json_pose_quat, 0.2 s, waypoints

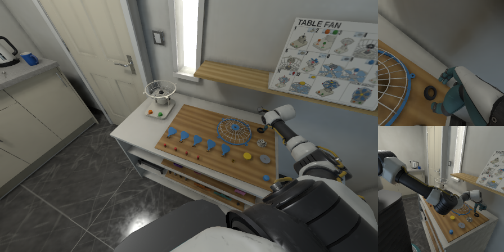R 377 -729 74, 0 0 -100, 66 -75 0, 58, tips 15 10 124, 24 84 125, 7 83 125, -10 40 66, -21 39 60. Base. Head -26 47. Camera 70 -42 705, 60 -30 -74, -44 -90 0
{"arm": {"position": [0.377, -0.729, 0.074], "rotation": [0.002, 0.936, 0.351, 0.001], "gripper": 0.058, "thumb": [0.015, 0.010, 0.124], "index": [0.024, 0.084, 0.125], "middle": [0.007, 0.083, 0.125], "ring": [-0.010, 0.040, 0.066], "little": [-0.021, 0.039, 0.060]}, "base": [0.000, 0.000, 0.000], "head": [-0.455, 0.822]}

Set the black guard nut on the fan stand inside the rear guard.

{"arm": {"position": [0.378, -0.729, 0.069], "rotation": [0.002, 0.936, 0.352, 0.001], "ring": [-0.010, 0.041, 0.065]}}
